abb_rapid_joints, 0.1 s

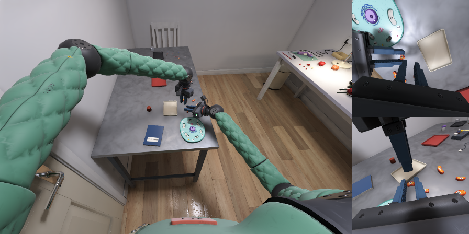R joints 9 29 -16 100 71 -41 137, 801 -220 71, 65 67 -36, 72 -70 -1, 21. L joints 91 -1 -120 69 102 -62 19, 828 -199 109, 0 0 -100, 75 67 0, 19. Torso joints 811. Camera 141 -20 768, 65 -12 -75, -18 -98 0
T_ROB_R: MoveAbsJ [9.3,29.3,-15.7,100.2,71.2,-41.0,137.2], vmax, fine, tool0;
T_ROB_R: g_MoveTo 21.3;
T_ROB_L: MoveAbsJ [90.7,-0.9,-120.0,69.4,101.6,-62.0,19.2], vmax, fine, tool0;
T_ROB_L: g_MoveTo 19.3;
Set_torso [811.4];

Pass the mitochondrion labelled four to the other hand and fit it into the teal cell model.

T_ROB_R: MoveAbsJ [7.9,28.0,-14.4,101.4,66.8,-38.4,140.7], vmax, fine, tool0;
T_ROB_R: g_MoveTo 19.7;
T_ROB_L: MoveAbsJ [90.2,-1.3,-120.0,69.3,101.2,-61.9,19.7], vmax, fine, tool0;
